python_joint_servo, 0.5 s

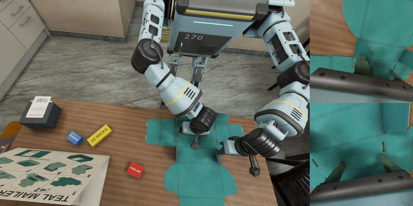R joints 116 6 -113 67 -81 69 -122, 566 -27 815, 0 0 -100, 3 -100 0, 100. L joints 109 16 -94 55 97 -73 40, 641 104 849, 1 -20 -98, 4 -98 20, 0. Torso joints 411. Base. Camera 782 -209 1497, -48 -1 -87, -10 99 4
right.servo_j([2.021, 0.108, -1.973, 1.175, -1.414, 1.199, -2.134])
right.gripper.move(0.100)
left.servo_j([1.902, 0.284, -1.639, 0.968, 1.687, -1.281, 0.699])
left.gripper.move(0.000)
torso.move(0.411)
base.move(0.000, 0.000, 0.000)

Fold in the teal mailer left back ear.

right.servo_j([2.003, 0.102, -1.979, 1.158, -1.417, 1.189, -2.145])
left.servo_j([1.864, 0.210, -1.674, 0.872, 1.700, -1.230, 0.671])
